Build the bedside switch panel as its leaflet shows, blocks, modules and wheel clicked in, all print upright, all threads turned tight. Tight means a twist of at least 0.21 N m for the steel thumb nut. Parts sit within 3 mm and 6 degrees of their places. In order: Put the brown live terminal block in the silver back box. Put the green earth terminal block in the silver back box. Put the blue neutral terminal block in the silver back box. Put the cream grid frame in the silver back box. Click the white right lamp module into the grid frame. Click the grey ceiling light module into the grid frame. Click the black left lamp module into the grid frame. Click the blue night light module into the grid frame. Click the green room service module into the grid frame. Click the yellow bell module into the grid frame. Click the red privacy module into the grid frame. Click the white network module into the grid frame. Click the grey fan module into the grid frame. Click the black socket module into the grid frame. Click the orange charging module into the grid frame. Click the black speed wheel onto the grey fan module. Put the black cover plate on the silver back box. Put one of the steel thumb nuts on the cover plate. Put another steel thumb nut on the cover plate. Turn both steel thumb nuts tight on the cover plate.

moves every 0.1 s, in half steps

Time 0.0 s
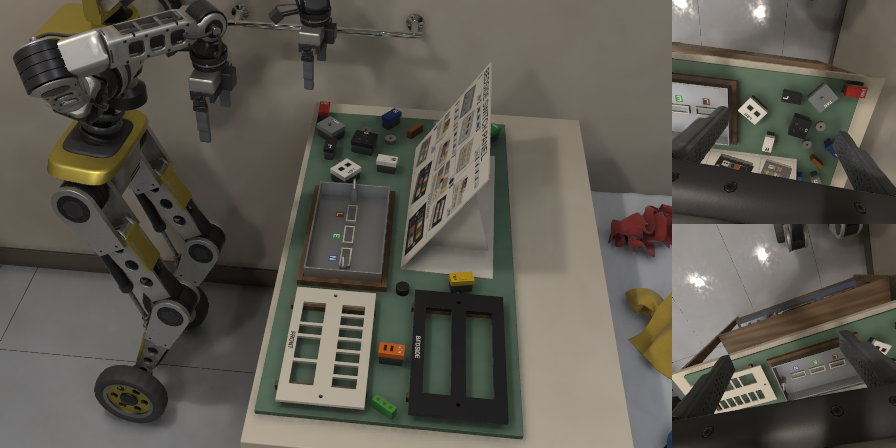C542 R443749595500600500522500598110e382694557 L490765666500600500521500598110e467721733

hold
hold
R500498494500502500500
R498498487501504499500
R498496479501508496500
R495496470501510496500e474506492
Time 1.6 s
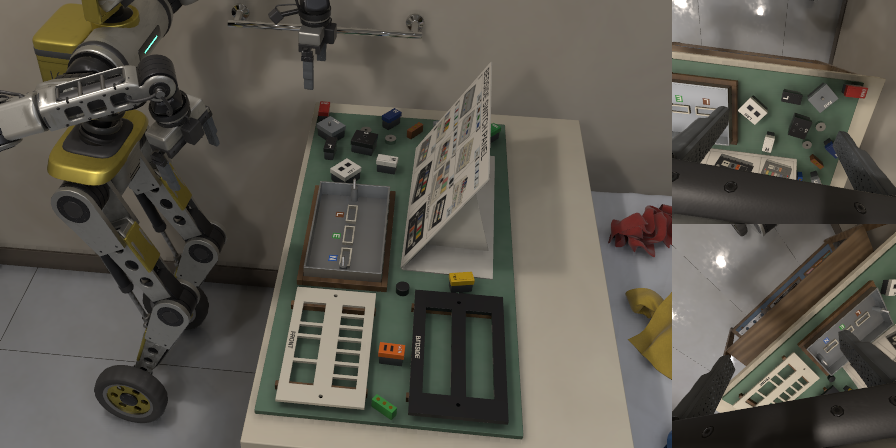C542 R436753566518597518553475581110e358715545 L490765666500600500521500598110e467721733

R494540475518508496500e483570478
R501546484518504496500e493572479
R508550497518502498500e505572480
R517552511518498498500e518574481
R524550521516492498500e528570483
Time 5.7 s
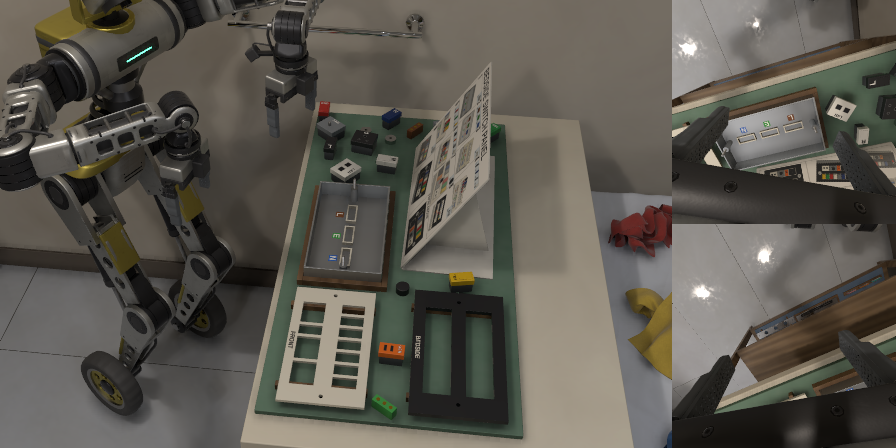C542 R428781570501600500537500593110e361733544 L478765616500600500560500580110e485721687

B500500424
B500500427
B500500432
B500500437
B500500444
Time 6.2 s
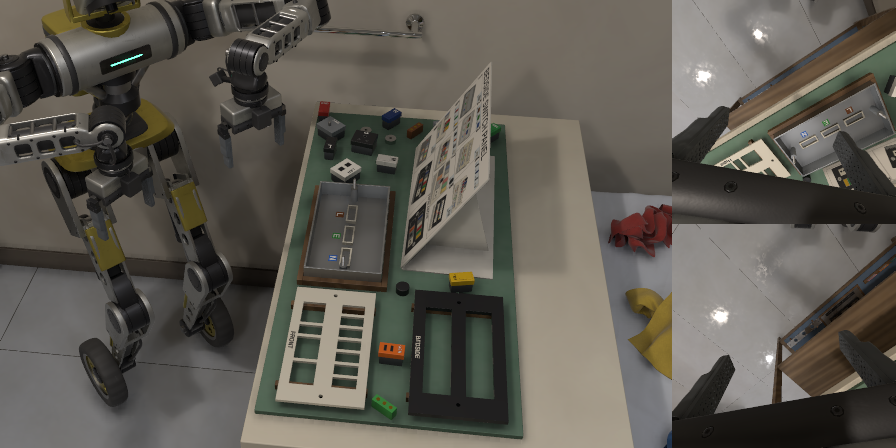C542 R399781559501600500561500579110e327733552 L459765590500600500580500560110e486721656

B500500452
L501500501 B500500462
B500500472
R501500501 B500500482
L501500501 B500500492
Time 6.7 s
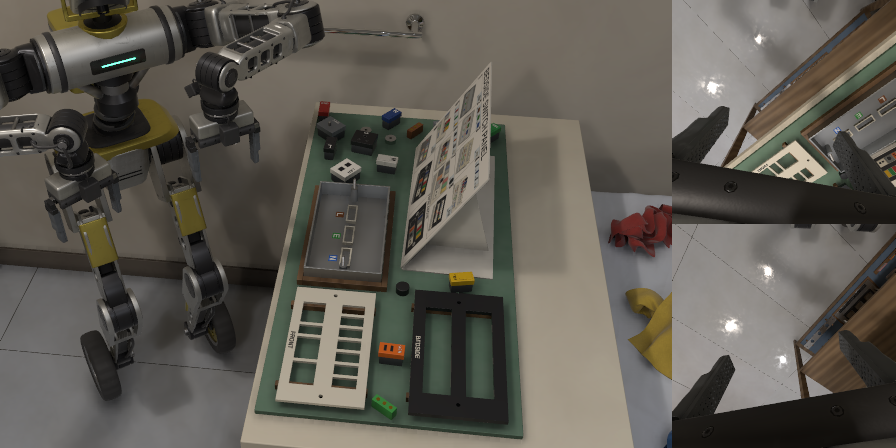C542 R384781557501600500571500570110e312733559 L448765579500600500587500549110e483721641

R503500500 B506500499
B518500501
L503502497 B532500501
R501504496501500501500 B544500500
B553500500
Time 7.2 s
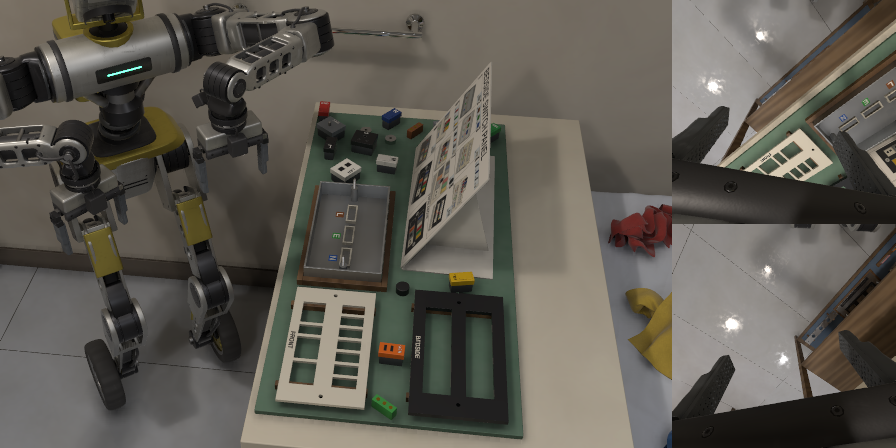C542 R390781546500600500571500570110e318733548 L454765569500600500587500549110e490721630

B558500500
B560500501
B559500501
B555500501
B547500500
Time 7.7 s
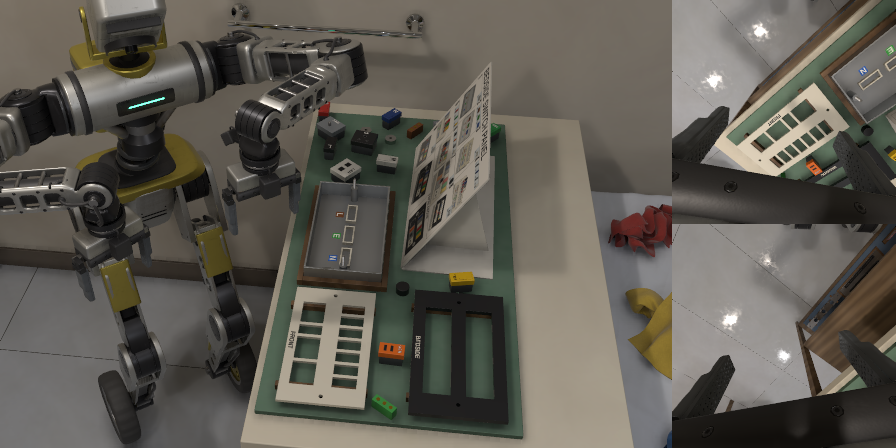C542 R407781518500600500571500570110e335733520 L471765540500600500587500549110e506721602

B536500500
B524500500
B511500501
B501500506
B498500516
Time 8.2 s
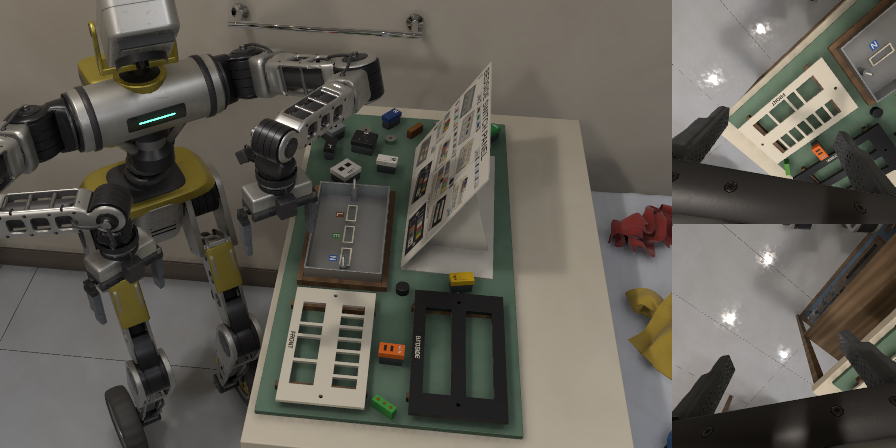C542 R413781508500600500570500571110e341733509 L477765530500600500587500550110e512721593

B499500529
R504500499 B500500542
L503500500 B501500553
L503500503 B501500562
B501500568
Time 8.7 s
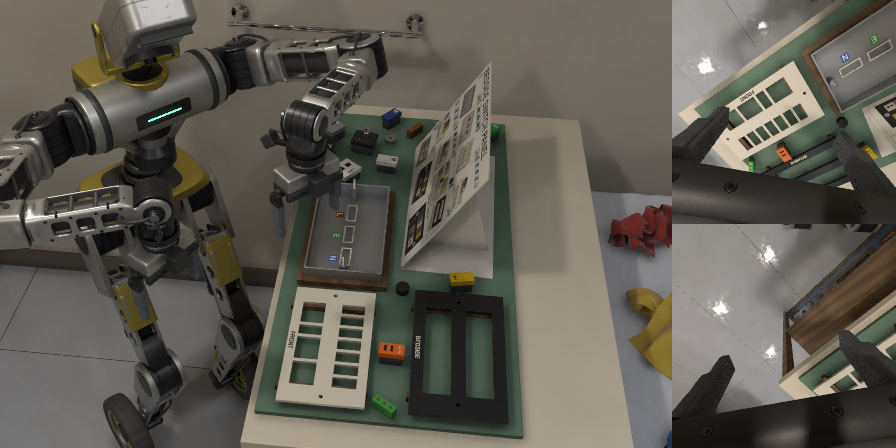C542 R432781512500600500557500582110e361733501 L491765545500600500577500564110e514721613

B500500571
R501500501 B500500572
B500500571
B500500568
B500500561
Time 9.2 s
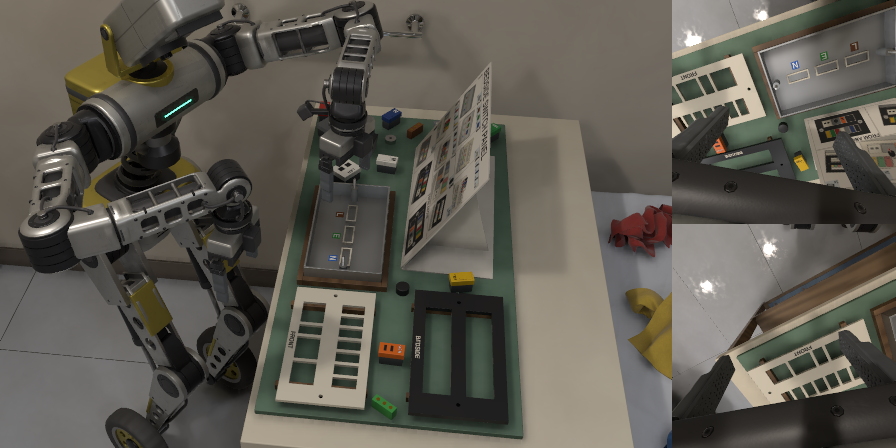C542 R460781524500600500533500594110e395733494 L508765573500600500557500582110e512721644

R499500499 B500500552
B500500541
B500500529
R499500499 L499500499 B500500516
R497500497 L499500496
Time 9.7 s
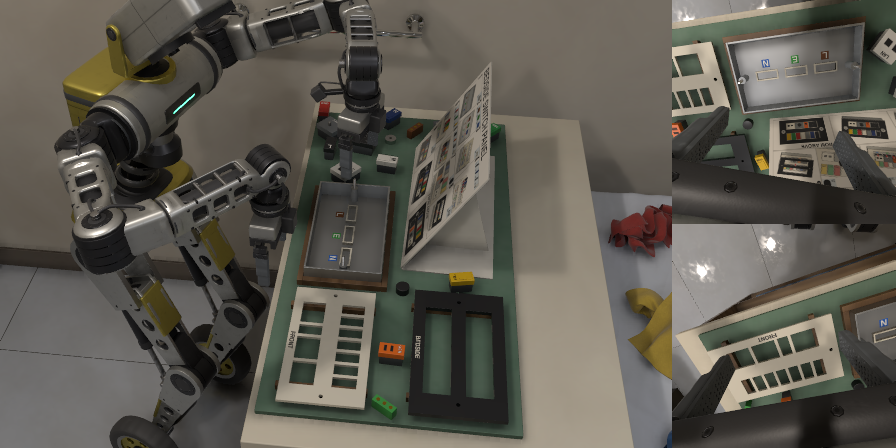C542 R473781534500600500519500598110e413733495 L513765588500600500544500590110e507721659

hold
hold
hold
hold
L509508523500496500460
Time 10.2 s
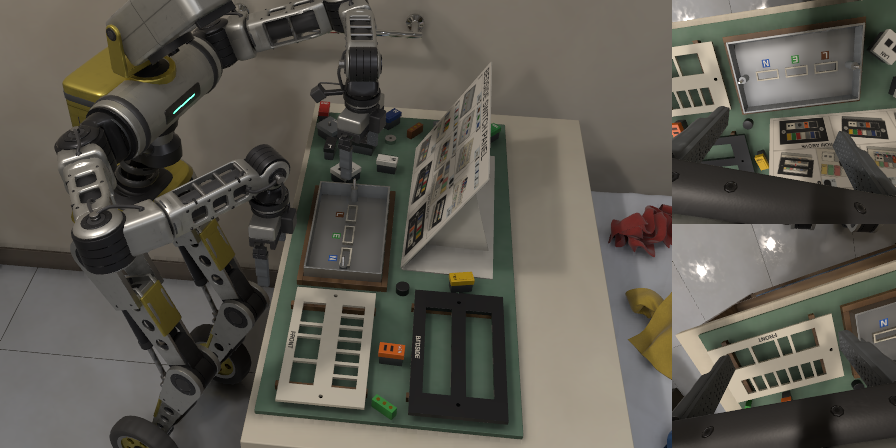C542 R473781533500600500519500598110e412733495 L513765588500600500544500590110e507721659

L519518549500492500460
L531530577500484500460
L536536594500476500500
L538538601500470500500
L538540604500466500500
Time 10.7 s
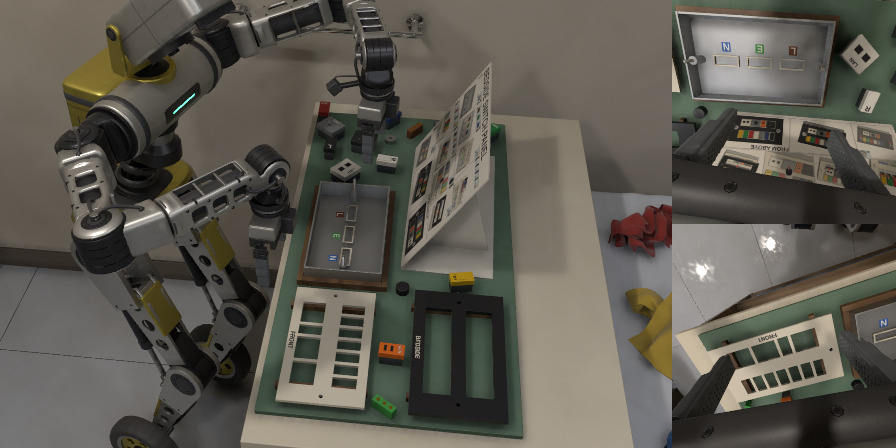C542 R473781533500600500519500598110e412733495 L521773609500600499527500596095e508727680

L539540606501460501460e477522592
L539538606501456501460
L539538606500456500472
L539540606501454499500
L541540604501452499500
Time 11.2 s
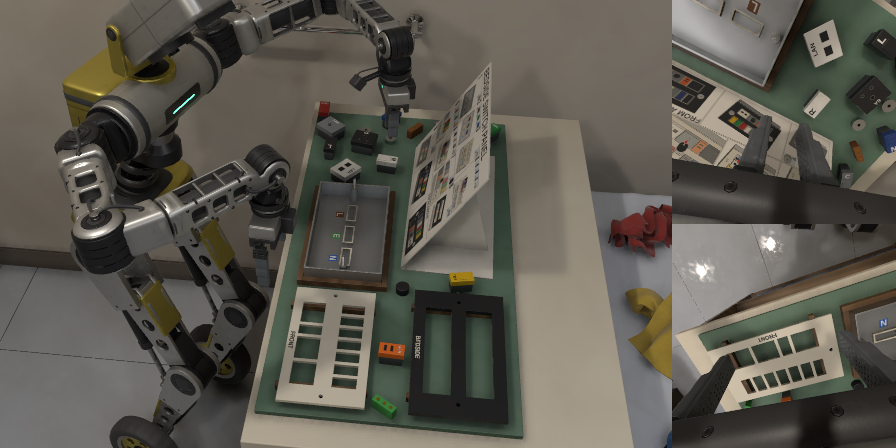C542 R473781533500600500519500598110e412733495 L533785642500600500482500598027e499735703

L539540603500454500500
L539540606500456500500
L539538606501456501500
L539540603501458501500
L539542603501462499500
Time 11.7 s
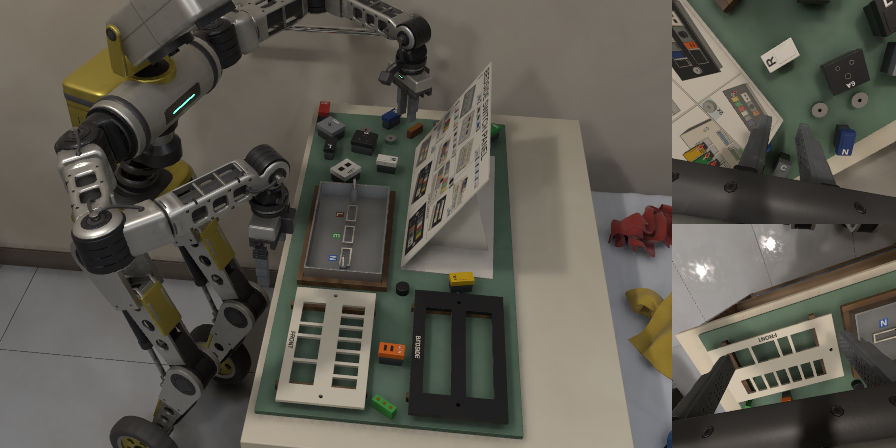C542 R473781533500600500519500598110e412733495 L544797671499600500443500582027e489741716

L538544601501468499500
L537546597500474500500
L529546573500482500500e492504506
L519542549501488499500e497502500
L510530524
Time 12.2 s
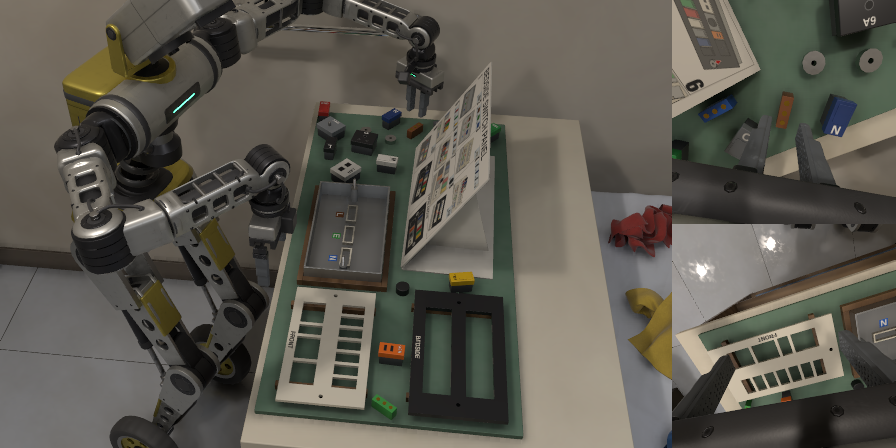C542 R473781533500600500519500598110e412733495 L551808691499600500428500570027e486744720

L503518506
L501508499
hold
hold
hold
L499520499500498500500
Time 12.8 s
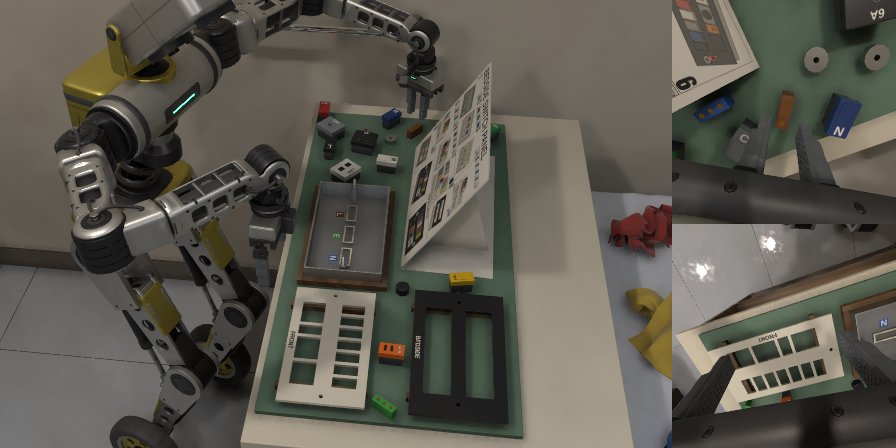C542 R473781533500600500519500598110e412733495 L551811692500600500428500569027e486744720

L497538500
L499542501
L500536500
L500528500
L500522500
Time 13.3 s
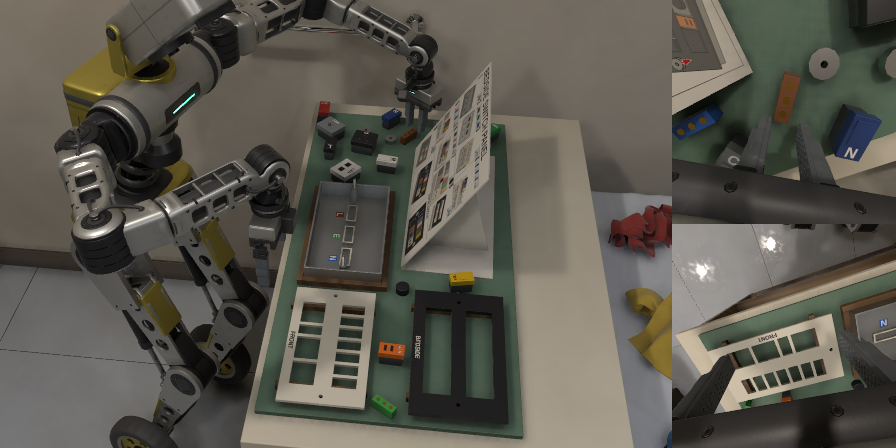C542 R473781533500600500519500598110e412733495 L551820692500600500428500569027e487746719

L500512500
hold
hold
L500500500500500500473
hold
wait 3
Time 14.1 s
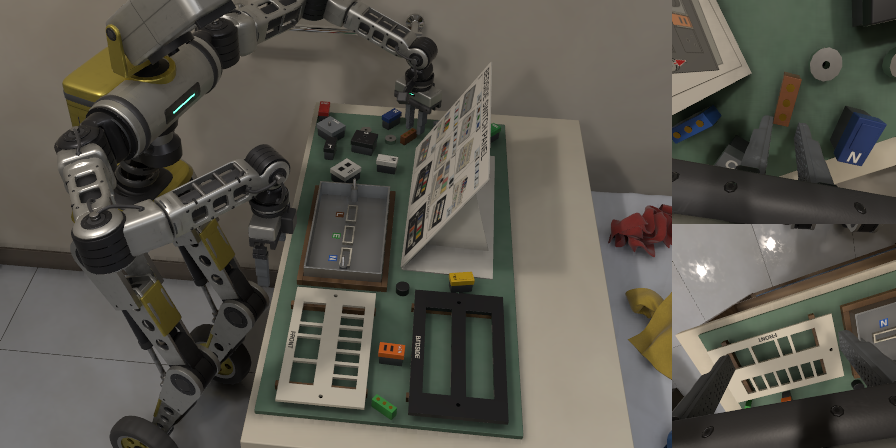C542 R473781533500600500519500598110e412733495 L551822692500600500428500569014e487746719

hold
hold
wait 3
L500472500
L500440494500498500500
L497418475500494500500
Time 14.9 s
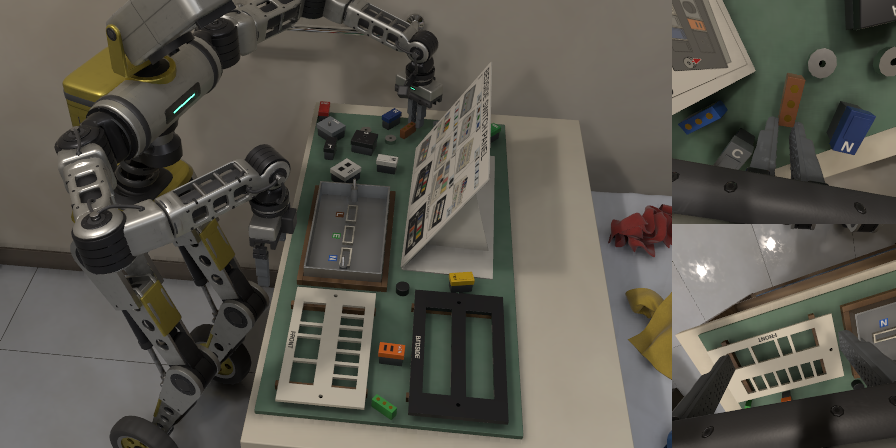C542 R473781533500600500519500598110e412733495 L551815691500600500427500568014e486745719

L492414448500488500500
L489434417500484500500e521480479
L486462391499480501500e534480466
L479484381499476501500e536482460
L470498382500474500500e539488454
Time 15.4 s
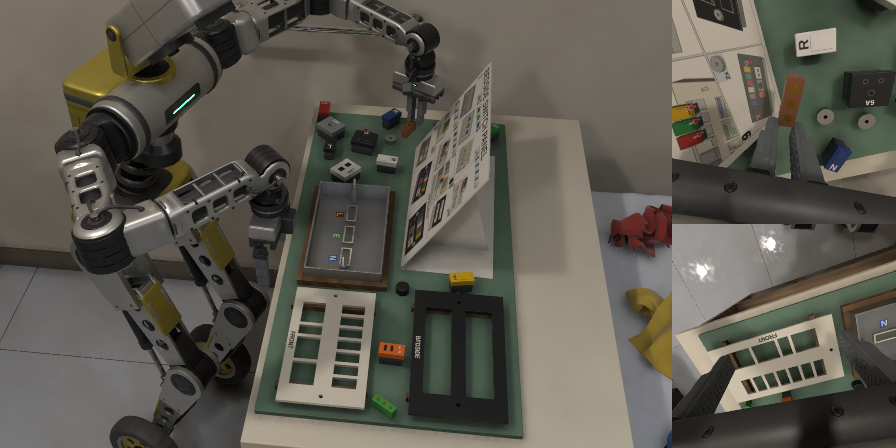C542 R473781533500600500519500598110e412733495 L548801667500600500417500555014e492741713

L459500385500472500500
L448500387499470501500
L438500395499470501500
L430500400500470500500
L422502405499472499500
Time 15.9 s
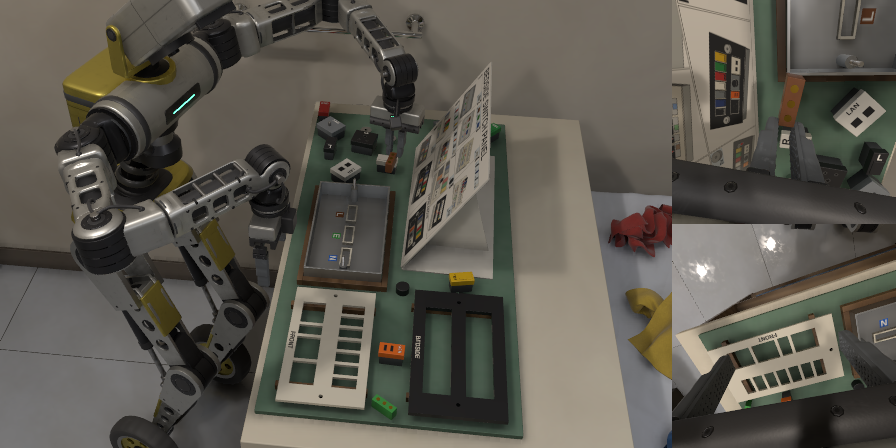C542 R473781533500600500519500598110e412733495 L533800637500600501405500531014e501739701

L418508409497474500500e525490449
L418520415499478501500
L426532422500482500500
L447548445499486501500
L471554469499490501500
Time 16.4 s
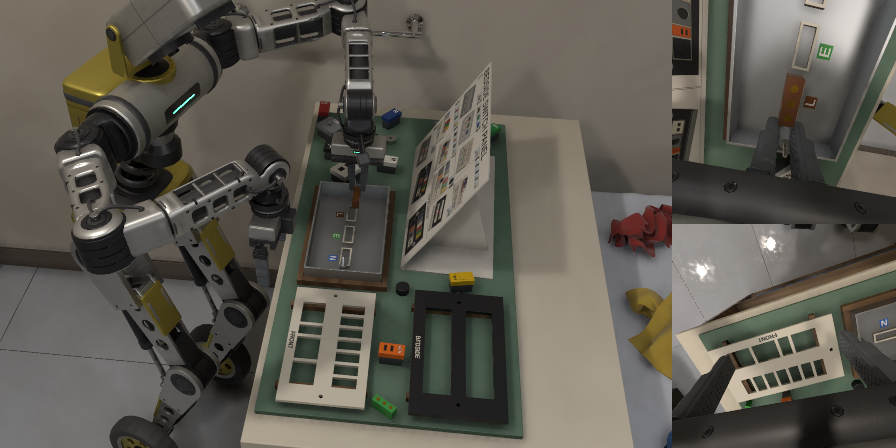C542 R473781533500600500519500598110e412733495 L514806616501600500401501514014e508739686

L489540489
L497522497
L501510501
hold
hold
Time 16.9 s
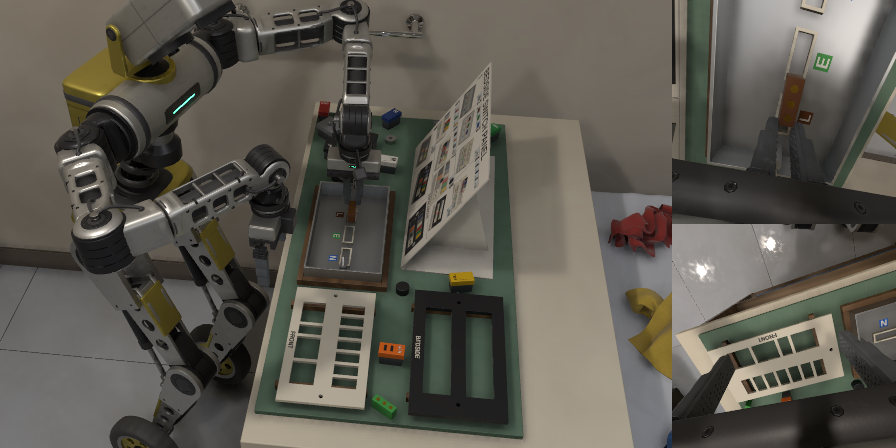C542 R473781533500600500519500598110e412733495 L511814613500600500401500510014e509742684

hold
L500468500
L500442503497500500500
L500452514489500500500
L500480525480500503500
